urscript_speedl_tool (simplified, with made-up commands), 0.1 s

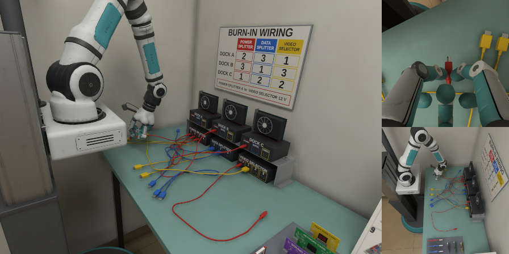R -238 432 944, -40 92 -8, 62 33 71, 22, tips 0 -8 143, 16 4 140, 16 22 108, 13 -17 93, -26 -8 108. Base. Camera 1305, 2 36 93, 100 -6 0

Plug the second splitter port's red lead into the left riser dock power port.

speedl(in_tool([-0.018, 0.089, -0.060, -0.35, 0.25, 0.96]), a=5)
rq_move(244)
set_thumb([0.000, 0.000, 0.000])
set_index([0.000, 0.000, 0.000])
set_middle([0.000, 0.000, 0.000])
set_ring([0.000, 0.000, 0.000])
set_little([0.000, 0.000, 0.000])
set_base([0.000, 0.000, 0.00])
